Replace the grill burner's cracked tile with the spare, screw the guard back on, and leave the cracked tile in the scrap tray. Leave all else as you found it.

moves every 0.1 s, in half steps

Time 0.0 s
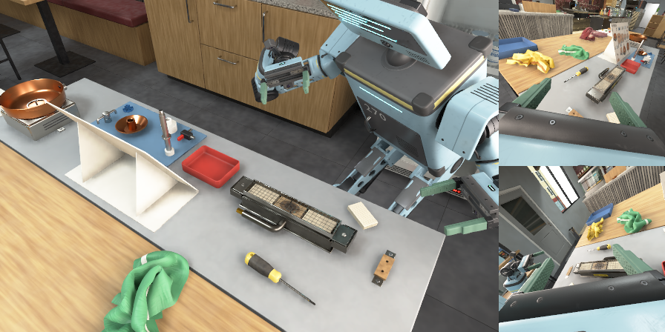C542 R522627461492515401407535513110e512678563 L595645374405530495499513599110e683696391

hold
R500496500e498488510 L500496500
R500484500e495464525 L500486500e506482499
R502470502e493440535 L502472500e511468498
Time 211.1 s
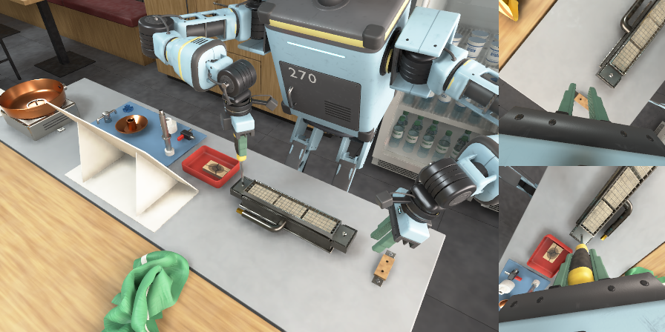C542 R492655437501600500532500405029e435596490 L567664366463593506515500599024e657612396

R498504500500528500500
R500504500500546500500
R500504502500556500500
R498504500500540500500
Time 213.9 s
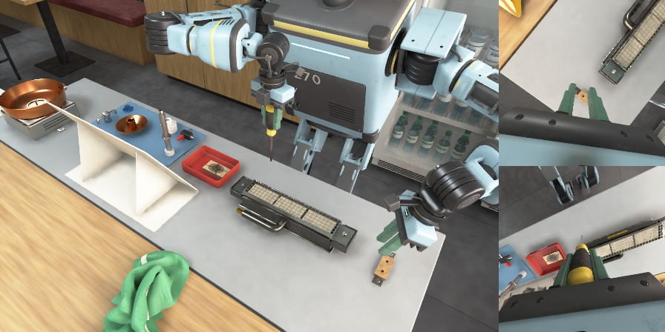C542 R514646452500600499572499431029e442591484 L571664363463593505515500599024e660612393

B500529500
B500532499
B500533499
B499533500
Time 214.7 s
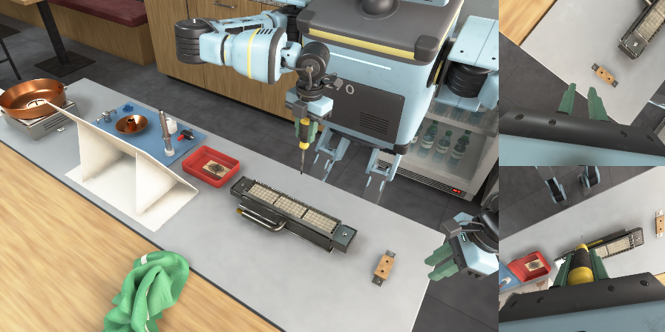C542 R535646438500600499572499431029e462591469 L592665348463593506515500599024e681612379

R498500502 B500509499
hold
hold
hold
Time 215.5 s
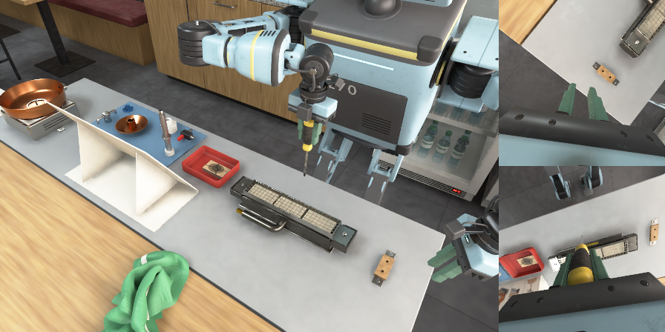C542 R537646435500600499583499445029e465592467 L593664348463593506515500599024e682612377

R517498465500404502500
R521500459500394502500e525508468
R519500457500390500500e526504471
R519498457500386500500
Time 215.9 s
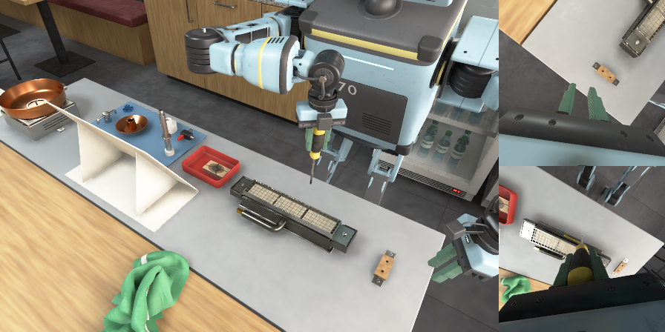C542 R541646427500600500598500520029e470594461 L593664348463593506515500599024e682612377

R518498461498388500500
R520500461498388500500
R519500459498388500500
R519498459498388500500e530504473
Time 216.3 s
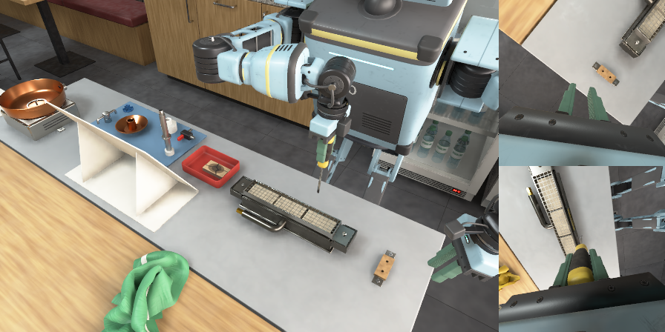C542 R545645418500600500551500586029e476597455 L593664348463593506515500599024e682612377

R519498457500390500500e530498475
R523498460500390502500e532498476
R520498461498392500500e531502478
R518500463498392500500e529506479
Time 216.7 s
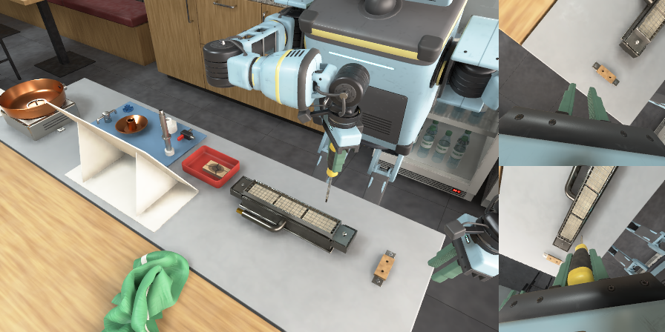C542 R550645409500600500473500596029e482597449 L593664348463593506515500599024e682612377

R516500462498394500500e529504479
R519498459500394500500e533502478
R521498459500392500500e533502480
R520498461498392500500e532500482
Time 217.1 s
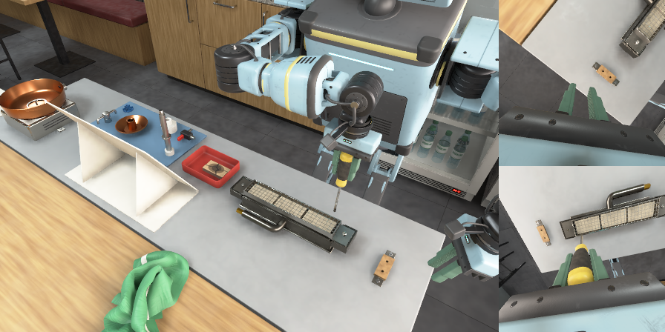C542 R554645401499600500412499548029e489597445 L593664348463593506515500599024e682612377

R520500461498394500500e532500484
R519498459500394500500e536500483
R518498463500400500500e534500485
R514498470498416500500e527500487
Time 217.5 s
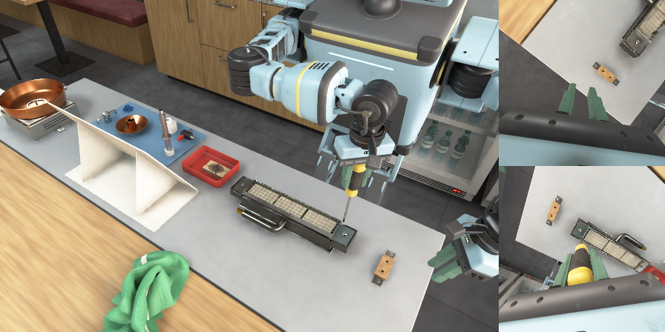C542 R558645393499600500403499476029e497598441 L593665348463593506515500599024e682612377

R510498480498442500500e518498493
R502500488500472498500
hold
R500500502500500500500
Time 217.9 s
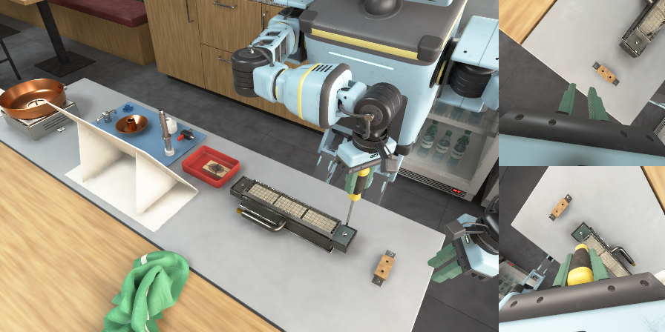C542 R559645390500600500409500458029e500598440 L593664348463593506515500599024e682612377

R502498502
hold
R500508500
R500524502
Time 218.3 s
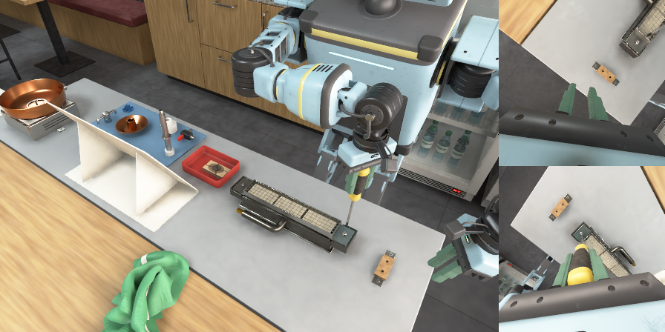C542 R559646391499600500409500458029e500598440 L593664348463593506515500599024e682612377

R501534504
R502530502
R500522502
R500516500
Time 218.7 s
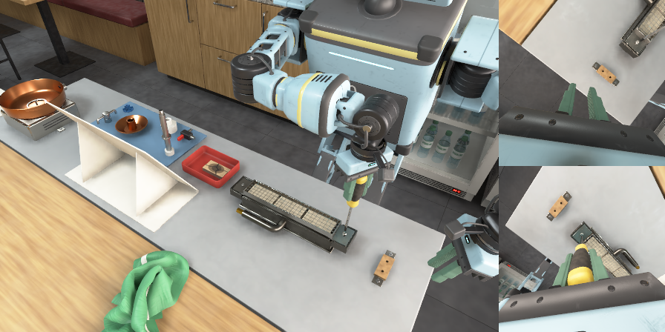C542 R559652391499600500409500458029e499601440 L593664348463593506515500599024e682612377

R500512500
R500512500
R500508500
hold
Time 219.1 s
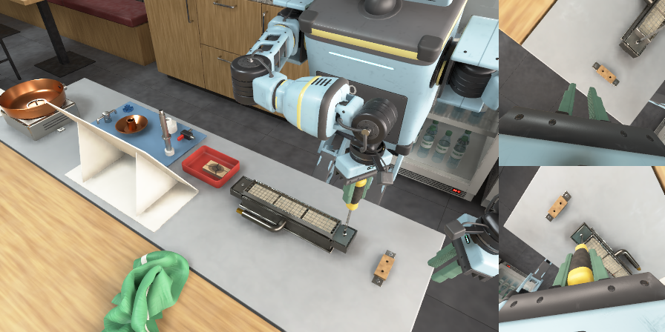C542 R559654391500600500409500458029e499603440 L593664348463593506515500599024e682612377

hold
R500506502500546500500
R500508502500594500500e500502498
R500508500502616500500e500502500
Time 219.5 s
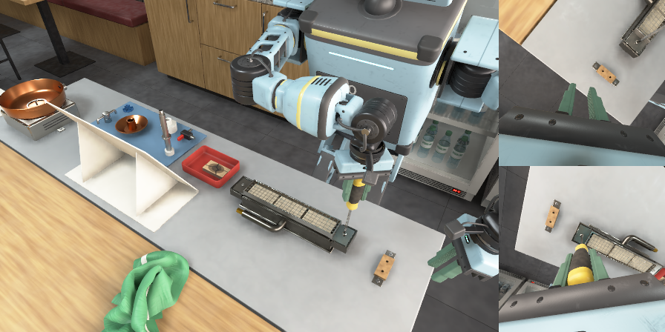C542 R559654391500600500400500501029e499603440 L593664348463593506515500599024e682612377

R500508500502618500500e502504498
R502508500502618502500e502506500
R502508502502616502500e502506500
R500508502502618500500e500506500
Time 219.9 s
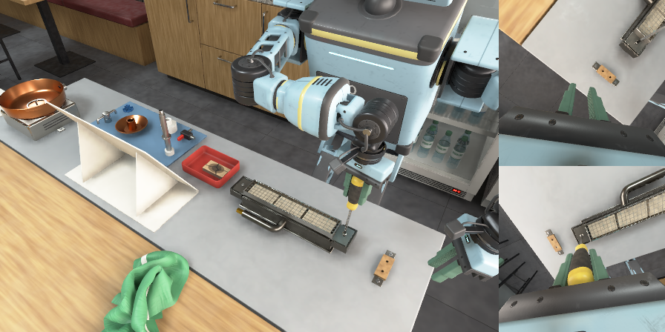C542 R560654391500600499436500577029e499603440 L593664348463593506515500599024e682612377

R500508502502618500500e500506500
R500508502502620500500e502508498
R500508502502622500500e502508498
R500508502502622500500e502508498
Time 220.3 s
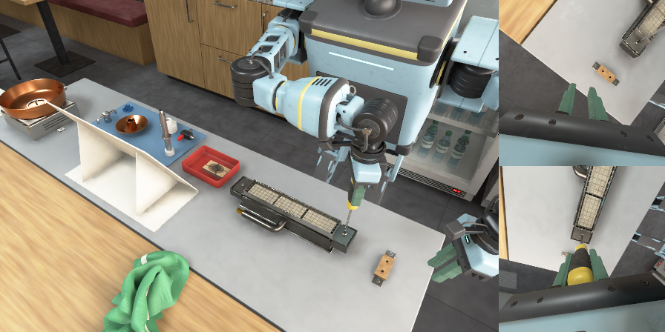C542 R560654391500600499518501598029e499604440 L593664348463593506515500599024e682612377

R500508500504620501500e504508499
R502508500504622501500e504508499
R502508502502622500500e502508500
R502508502502622500500e502508500
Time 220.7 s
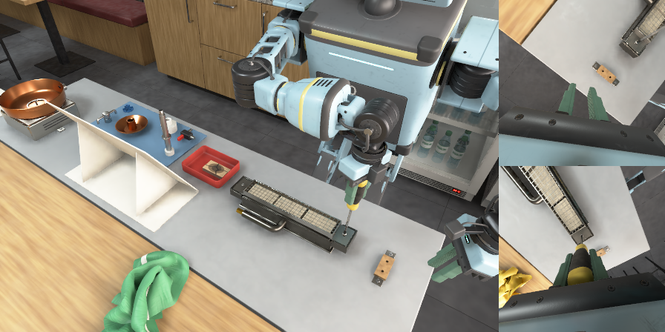C542 R560654391499600498588502547029e500604440 L593664348463593506515500599024e682612377

R500508502502622498500e500510500
R500508502502620498500e500512500
R500510502502620498500e500512500
R500510502502620498500e500510502
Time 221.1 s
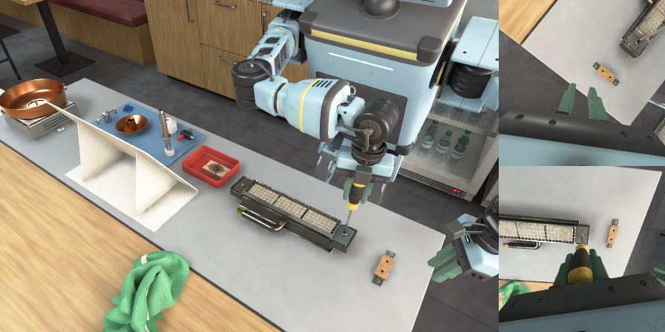C542 R560654391499600499592501462029e500605440 L593664348463593506515500599024e682612377

R500510502502620498500e500512502
R500510500502622498500e500512502
R500508500502618498500
R500502500502580498500
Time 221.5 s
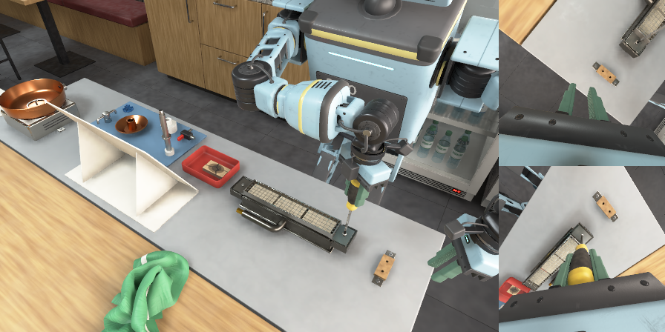C542 R559654391499600500533500406029e500607440 L593664348463593506515500599024e682612377

R500496500
R502494502500468498500
R502494502500414498500
R504496503500388500500e500490500
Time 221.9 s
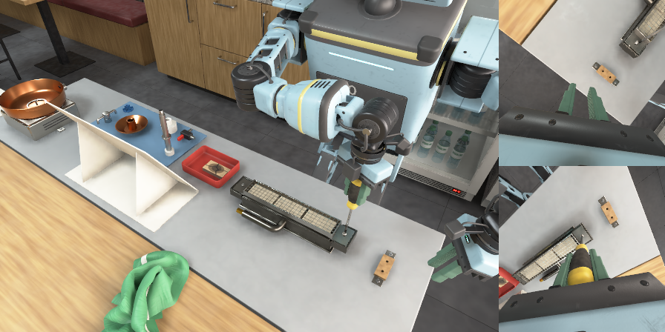C542 R559653391500600500563500422029e500607440 L593664348463593506515500599024e682612377

R502498500500384500500
R502500498500380500500
R498500500500380498500e498492500
R500500502500380500500
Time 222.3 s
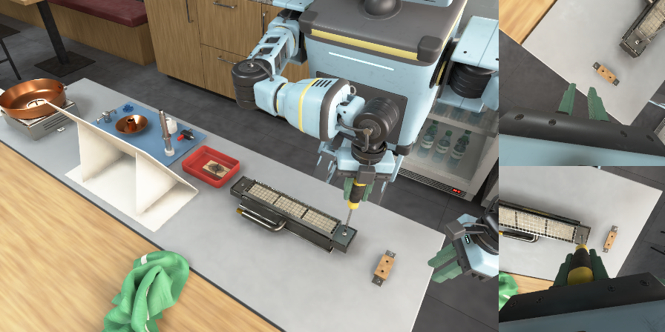C542 R560653391500600500600500500029e500605440 L593664348463593506515500599024e682612377

R502498500500382500500
R502500502500382500500
R498500500500380498500e498492500
R498500500500378498500
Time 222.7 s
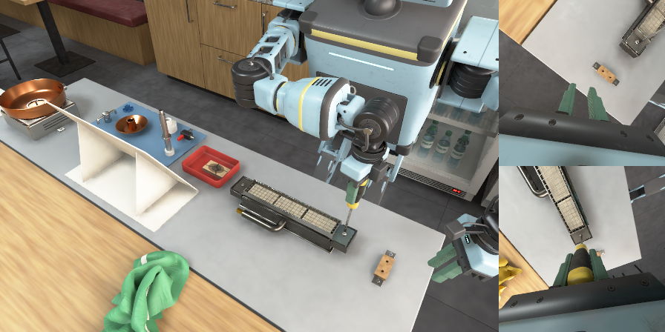C542 R560653391500600500563500577029e500604440 L593664348463593506515500599024e682612377

R500500500500380500500
R500500502500382500500
R500500502500382500500e498492502
R500500500500380500500
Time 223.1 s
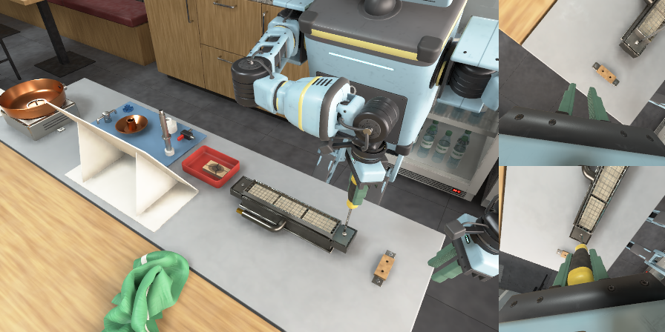C542 R560653391499600500480500598029e499604440 L593664348463593506515500599024e682612377

R500498500500378500500
R498500500500382498500
R498500500500384498500e493494505
R496500499500384498500
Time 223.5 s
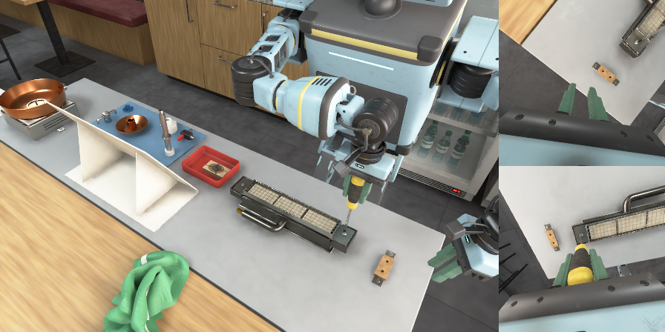C542 R559653391499600500412499548029e499603440 L592664348463593506515500599024e682612377

R500498502498382500500
R500500502498382500500
R500498498500386500500e500494500
R500504500500414500500
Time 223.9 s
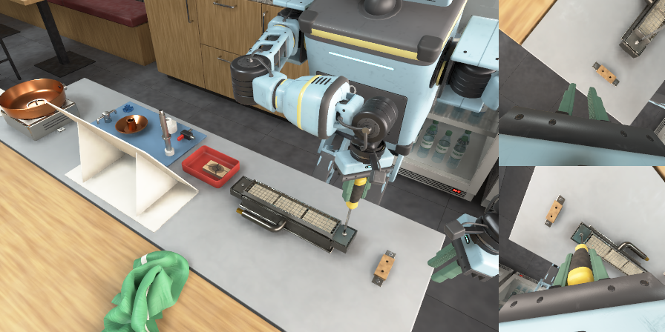C542 R559653391499600500406499467029e499603440 L592664348463593506515500599024e682612377

R502512500500460500500
R500514500500520500500
R500508498502574500500
R500508500502606500500e500504500
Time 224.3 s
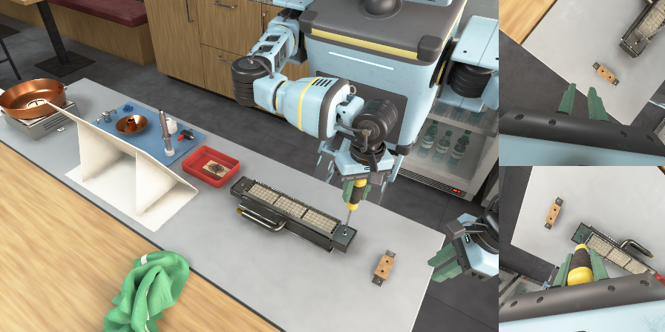C542 R559654391499600500400499491029e499604440 L593664348463593506515500599024e682612377

R500508502500620500500e498502500
R500508502500620500500e498506502
R500508500502620500500e500508502
R500508502502618500500e502506498
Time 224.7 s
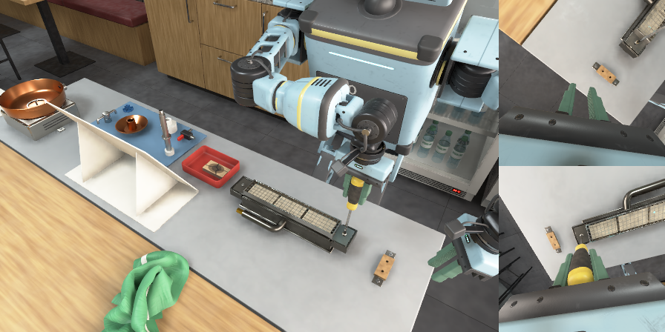C542 R560654391500600500429500570029e499604440 L593664348463593506515500599024e682612377

R500508502502620500500e502508498
R500508502502622500500e502508498
R500508502502622500500e505508497
R500508500504622501500e504508499
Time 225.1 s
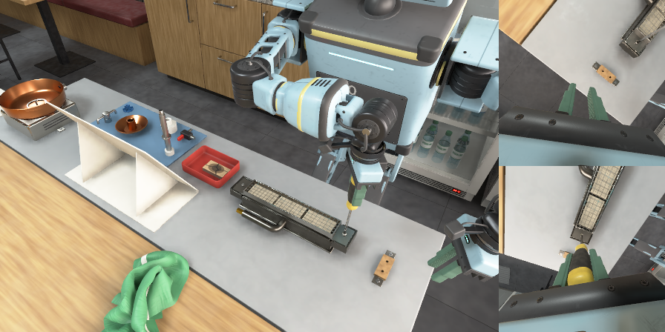C542 R560654391500600499509501600029e499605440 L593664348463593506515500599024e682612377

R500508500504622501500e504508499
R500508500504622501500e504508499
R501508504502622500500e502510498
R502508502502622500500e502510500
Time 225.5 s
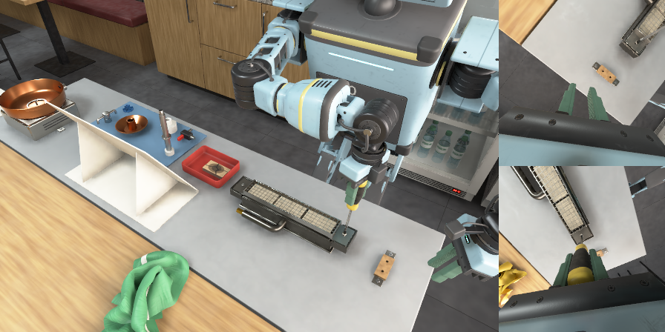C542 R560654391499600498583502556029e499605440 L593664348463593506515500599024e682612377

R500508502502622498500e502512500
R500508502502624498500e502512500
R500510502502622498500e502512500
R500510502502622498500e502512500
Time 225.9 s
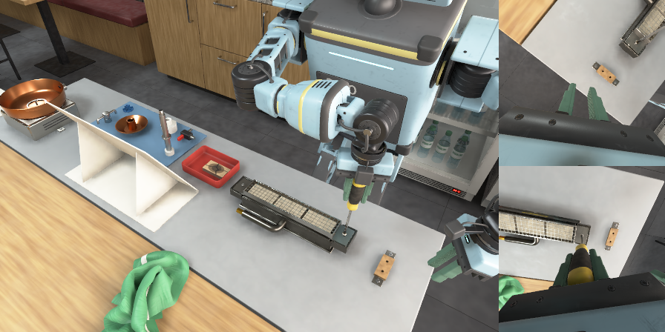C542 R560654391499600499596501471029e500607440 L593664348463593506515500599024e682612377

R500510502502622498500e500514500
R500510502502624498500e500516500
R500510502502622498500e500518502
R500510502502598498500e502512500
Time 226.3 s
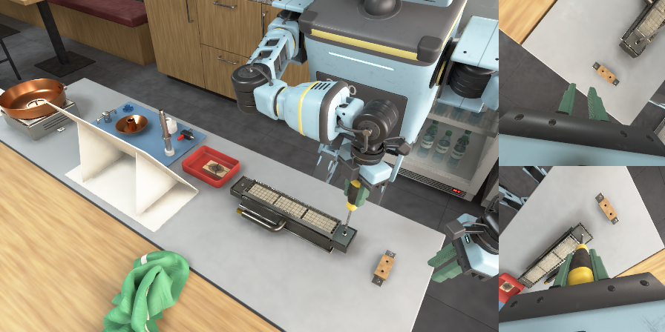C542 R559654391499600499539500408029e500608440 L593664348463593506515500599024e682612377

R500510500502552498500
hold
hold
R502496502
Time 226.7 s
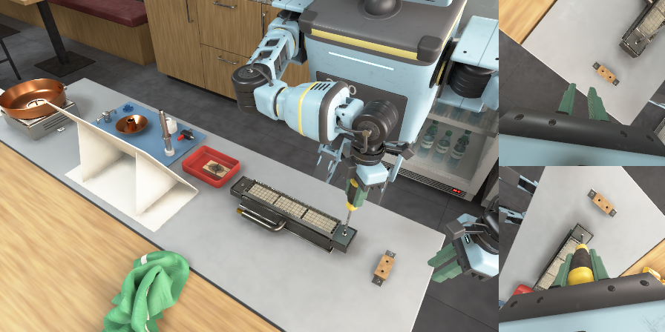C542 R559654391499600500526500404029e500609440 L593664348463593506515500599024e682612377

R503482505
R509466518
R515460534e491468502
R528466563e485462505
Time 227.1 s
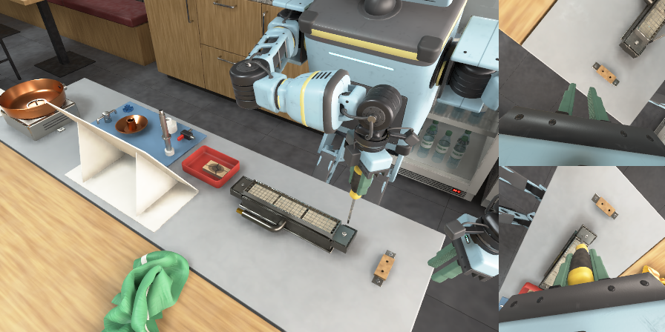C542 R562647396499600500526500403029e499605440 L593664348463593506515500599024e682612377

R536478585e485476505
R534490583e491494504
R526494564e498500502
R515498536
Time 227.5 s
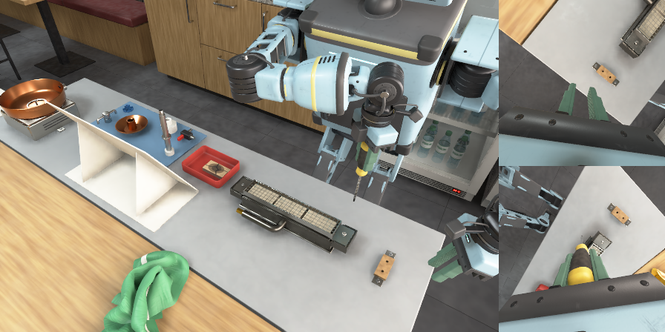C542 R568645412499600500526500403029e497602441 L593664348463593506515500599024e682612377

hold
hold
hold
R499500496500468500500
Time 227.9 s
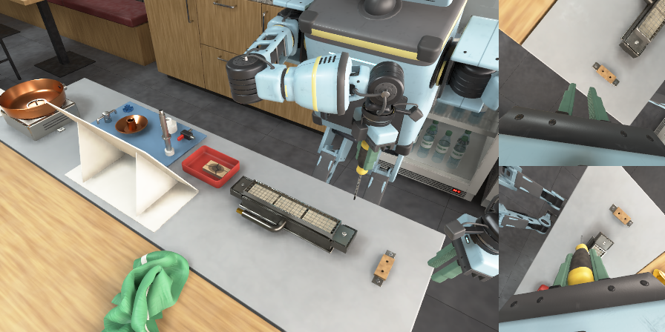C542 R568645412500600500528500404029e497602441 L593664348463593506515500599024e682612377

R496500489500432500500
R495500485500408500500
R491498484500398498500
R491498484500396498500e498496502
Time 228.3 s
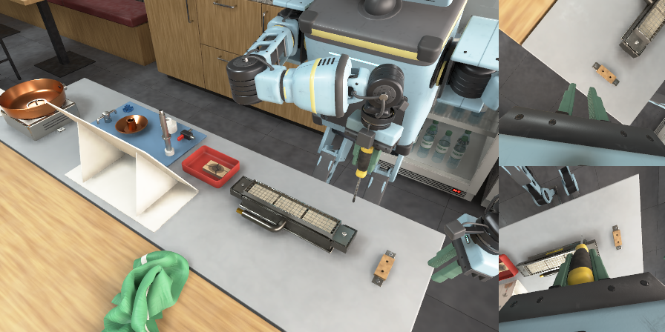C542 R567645409500600500583500444029e497603441 L593664348463593506515500599024e682612377

R493500484500394500500e500494500
R493500486498394500500e500496500
R493500484500394500500e500498500
R491498482500392498500e500498500
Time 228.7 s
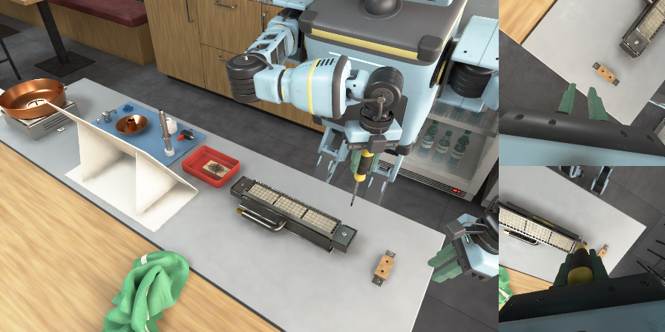C542 R565645405499600500598501518029e497602441 L593664348463593506515500599024e682612377

R491500484500394498500e502498498
R495500485500392500500e500498500
R493500482500392500500e502498498
R493500484500394500500e502498498
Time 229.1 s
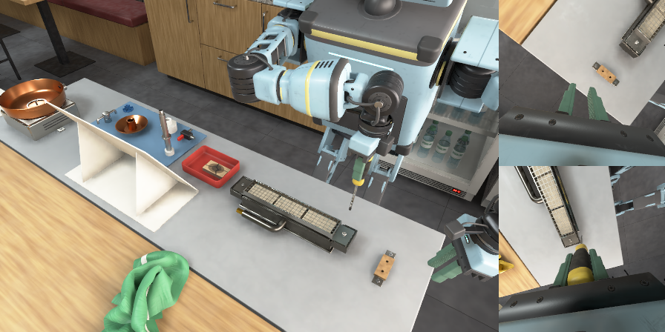C542 R564645402499600501556500583029e498602441 L593664348463593506515500599024e682612377

R493498484500394500500e500498500
R495498487498394500500e502498500
R493500484500392498500e500498500
R491500482500392498500e500496500
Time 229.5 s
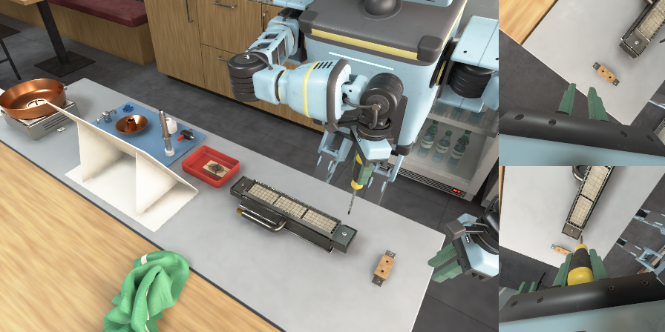C542 R562645399500600501480499598029e498601441 L593664348463593506515500599024e682612377

R493500484500392500500
R493496484498394500500
R495500485500394500500
R491500484500394498500
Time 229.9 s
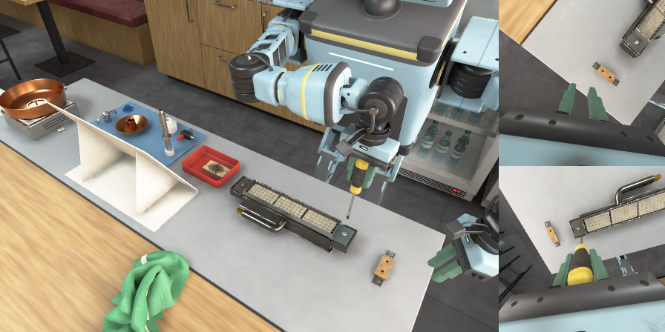C542 R561645395499600501417499555029e499601440 L593664348463593506515500599024e682612377

R491500486498394498500e500494500
R489500483498392498500e500492500
R493498486498396500500e505494497
R497500487500410500500e504498499
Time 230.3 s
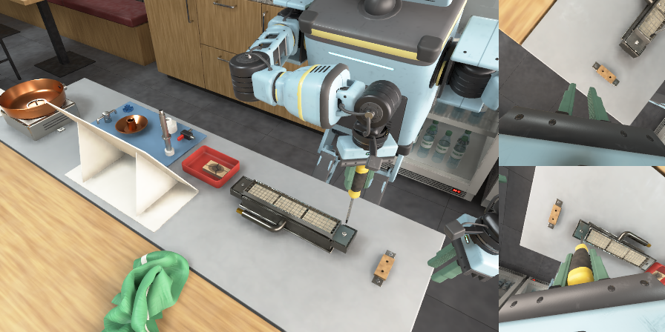C542 R559645392500600500402500482029e499601440 L593665348463593506515500599024e682612377

R497498487500430500500
R499498494500460500500
hold
R500500500
